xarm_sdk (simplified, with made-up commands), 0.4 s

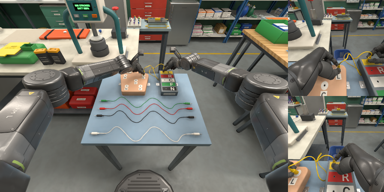R 723 -135 69, 17 57 -81, 96 -27 1, 0, tips 15 36 124, 16 56 125, 6 44 69, -10 40 61, -21 40 55. L 693 8 72, 17 -56 -81, -97 -25 -2, 0, tips 14 -33 124, 17 -52 125, 6 -44 70, -10 -40 62, -21 -40 56. Base. Head 0 49. Camera 77 -1 557, 65 0 -76, 0 -100 0
right.set_servo_cartesian([722.8, -135.4, 69.1, 179.4, -36.3, 74.5])
right.set_gripper_position(0)
right.move_thumb(14.9, 36.0, 123.7)
right.move_index(16.3, 55.8, 125.2)
right.move_middle(6.3, 43.8, 69.3)
right.move_ring(-10.0, 40.3, 61.1)
right.move_little(-20.9, 40.3, 55.3)
left.set_servo_cartesian([693.1, 7.6, 71.8, -178.3, -35.8, -76.3])
left.set_gripper_position(0)
left.move_thumb(14.4, -33.2, 123.6)
left.move_index(16.6, -52.4, 124.9)
left.move_middle(6.4, -44.0, 70.1)
left.move_ring(-9.6, -40.0, 61.7)
left.move_little(-20.6, -39.6, 55.6)
base.move(0.0, 0.0, 0.0)
head.move(0.0, 49.1)

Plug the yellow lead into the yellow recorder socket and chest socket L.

right.set_servo_cartesian([722.3, -137.1, 68.8, 179.4, -36.3, 74.5])
right.move_thumb(20.2, 71.8, 104.4)
right.move_index(23.3, 21.4, 104.7)
right.move_middle(6.3, 43.9, 65.5)
right.move_ring(-9.9, 41.3, 57.5)
right.move_little(-21.0, 40.3, 52.8)
left.set_servo_cartesian([694.6, 9.2, 71.4, -178.2, -35.9, -76.3])
left.move_thumb(18.5, -60.4, 112.6)
left.move_index(21.5, -25.4, 111.0)
left.move_middle(6.3, -44.0, 65.3)
left.move_ring(-9.6, -40.9, 57.3)
left.move_little(-20.9, -40.4, 52.5)
head.move(-0.1, 49.0)
